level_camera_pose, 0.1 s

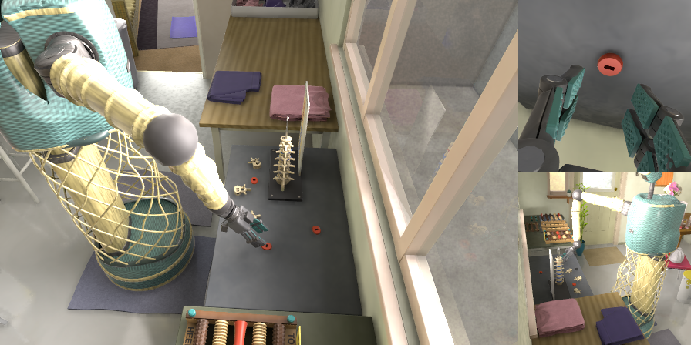R 6 1098 714, 64 77 -10, 16 0 99, 53. Base. Camera 1171, 0 72 69, 100 0 0
R502774428564577490516500599053 B500500500

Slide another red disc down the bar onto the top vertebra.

R502775428
